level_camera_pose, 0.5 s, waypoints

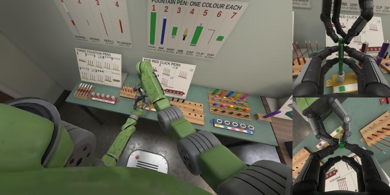R -11 691 453, 0 100 0, -67 0 74, 13, tips 18 -13 147, 18 15 147, -18 7 144, -18 -8 144. L -27 737 434, 36 2 93, 93 0 -36, 10, tips 18 12 146, 18 -13 146, -18 -13 146, -18 12 146. Base. Camera 840, 0 86 52, 100 0 0
R497673363500600500433500574013t500500500i500500500m500500500r500500500 L493684359536502593593500464010t500500500i500500500m500500500r500500500 B500500500

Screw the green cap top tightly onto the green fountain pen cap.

R493673365500600500400500496022t500495500i500504500m500510502r500490502 L493684359537502593593500463000t500493497i500511496m500509497r499490495
